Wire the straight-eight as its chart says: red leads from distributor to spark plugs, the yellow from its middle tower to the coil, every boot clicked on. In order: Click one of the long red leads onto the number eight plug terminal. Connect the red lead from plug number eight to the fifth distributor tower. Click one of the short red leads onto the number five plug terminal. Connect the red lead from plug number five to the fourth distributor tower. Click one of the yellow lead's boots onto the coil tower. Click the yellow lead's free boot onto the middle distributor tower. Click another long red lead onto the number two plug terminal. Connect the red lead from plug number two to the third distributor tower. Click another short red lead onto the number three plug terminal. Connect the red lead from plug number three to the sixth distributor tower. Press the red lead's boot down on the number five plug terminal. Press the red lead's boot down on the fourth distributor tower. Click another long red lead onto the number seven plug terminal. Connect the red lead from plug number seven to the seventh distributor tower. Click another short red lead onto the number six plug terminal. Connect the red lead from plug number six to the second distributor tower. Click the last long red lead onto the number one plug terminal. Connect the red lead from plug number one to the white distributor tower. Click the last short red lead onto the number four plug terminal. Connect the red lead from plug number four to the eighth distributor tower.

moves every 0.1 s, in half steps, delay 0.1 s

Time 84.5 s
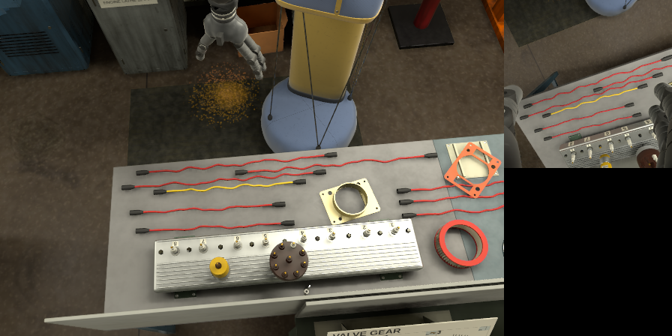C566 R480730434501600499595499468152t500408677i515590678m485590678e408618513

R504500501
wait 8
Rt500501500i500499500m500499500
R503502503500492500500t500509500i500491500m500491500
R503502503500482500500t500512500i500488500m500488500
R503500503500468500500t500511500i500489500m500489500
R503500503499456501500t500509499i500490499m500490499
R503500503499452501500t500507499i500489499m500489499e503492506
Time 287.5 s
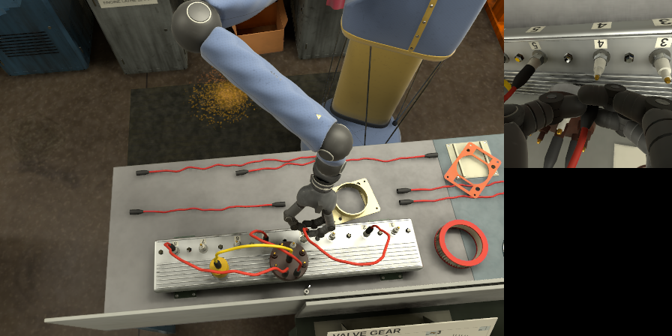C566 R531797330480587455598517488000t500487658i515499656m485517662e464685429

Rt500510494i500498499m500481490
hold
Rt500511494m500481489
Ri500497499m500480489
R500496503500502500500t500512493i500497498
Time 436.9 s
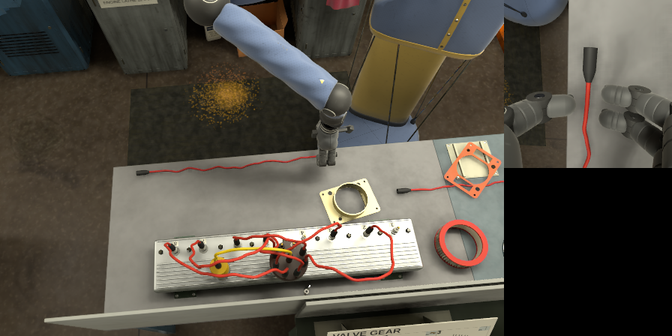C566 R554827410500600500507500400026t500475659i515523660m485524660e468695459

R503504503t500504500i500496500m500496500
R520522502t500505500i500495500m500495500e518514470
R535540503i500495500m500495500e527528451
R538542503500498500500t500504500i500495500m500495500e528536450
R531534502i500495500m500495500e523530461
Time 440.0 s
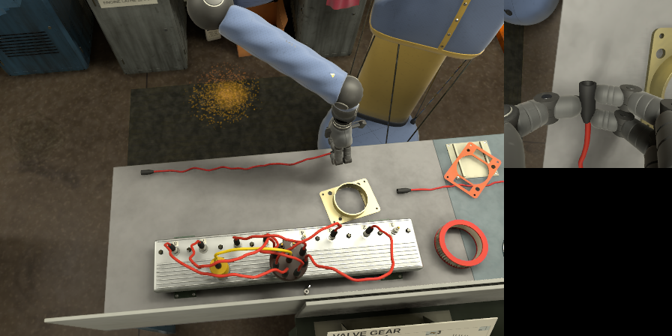C566 R565824406503599489520489403009t500483657i515515659m485513659e470694455

R529458464463462495500
R530458465462464500500
R530462462460464501500e480524536
R531466458459464503500e478534540
R531472455459466505500e483546536
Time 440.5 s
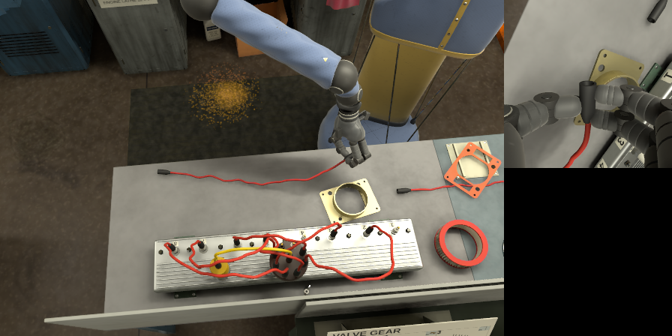C566 R574812394514590458554458427009t500483657i515515659m485513659e464697466

R531476455458466507500e484558540
R531480452456468508500e486568541
R528484453456472511500e488574536
R528484453458474512500e494564524
R528486455459476511500e501568520
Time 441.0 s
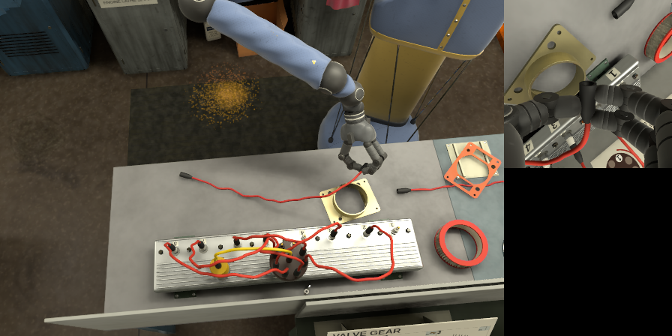C566 R583805380523571433576444467009t500483657i515515659m485513659e461710475

R527486457458480512500e503574514
R526488455458480515500e510582507
R526486455457482517500e516588501
R527486454454484517500e524590489
R528486453452484518500e532584475
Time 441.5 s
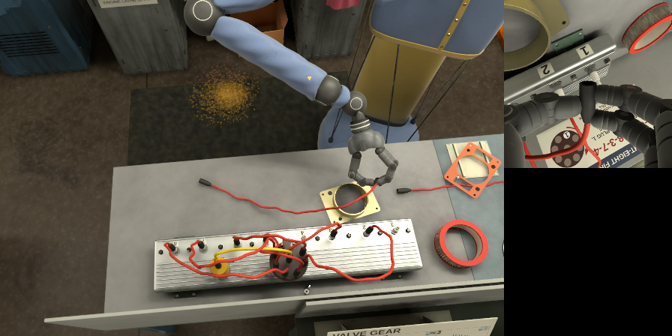C566 R591800366529548417587452502009t500483657i515515659m485513659e462728478

R530488448452488521500
R530490448454490520500
R526496453461494518500
R521498454468496514500
R521502454473498511500e541540451
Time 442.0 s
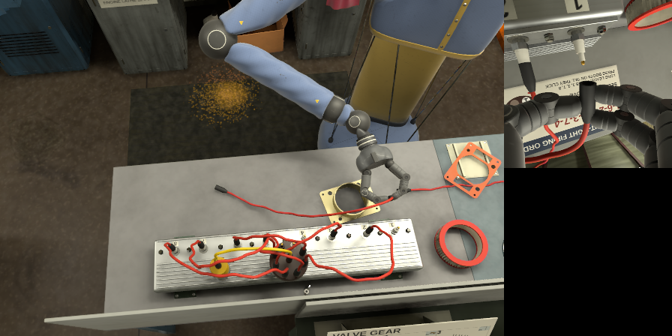C566 R599796351533520408593475527009t500483657i515515659m485513659e470747471

R520506453476498511500e541532448
R520508450479498510500e541530451
R517510453482500508500e541528454
R515508464485500508500e536524462
R511504477489500506500
